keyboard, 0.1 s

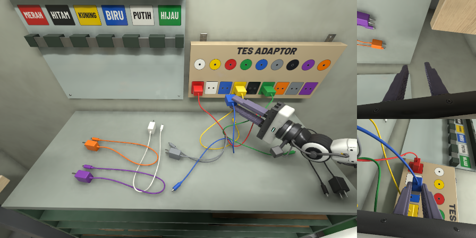R 205 335 445, -65 -1 76, -2 -100 -3, 23. L -470 287 214, -22 71 67, -95 0 -31, 40. Base. Head -16 43. Camera 501, 0 68 73, 100 0 0

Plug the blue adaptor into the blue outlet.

R> w9 x23
